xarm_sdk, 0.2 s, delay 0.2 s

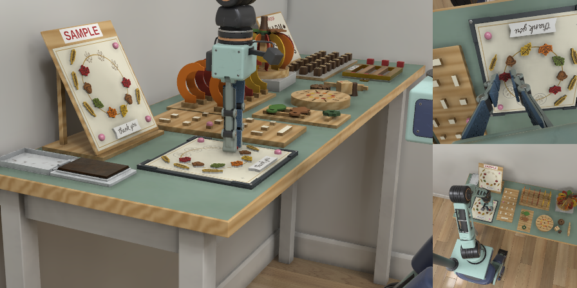R 442 39 29, 0 0 -100, -15 99 0, 25. Base. Camera -104 1221 401, 42 -86 -28, -90 -45 2
arm.set_servo_cartesian([442.2, 39.2, 29.1, -179.8, 0.1, -171.5])
arm.set_gripper_position(155)
base.move(0.0, 0.0, 0.0)

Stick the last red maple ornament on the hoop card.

arm.set_servo_cartesian([442.2, 39.2, 28.0, -180.2, 0.3, -171.5])
arm.set_gripper_position(244)
base.move(0.1, -0.1, 0.0)
